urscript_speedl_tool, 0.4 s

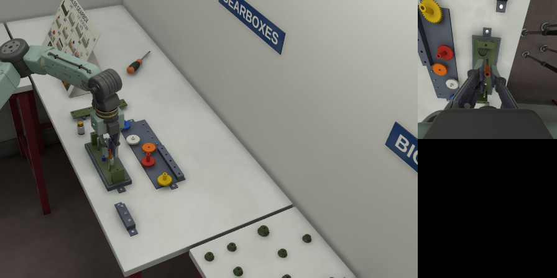R -214 1006 1062, 0 100 0, -83 0 -56, 12. Base. Camera 1921, 6 66 75, 100 -9 0

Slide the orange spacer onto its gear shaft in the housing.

speedl(in_tool([0.000, 0.000, 0.012, 0.00, 0.00, 0.00]), a=5)
rq_move(236)
set_base([0.000, 0.000, 0.000])
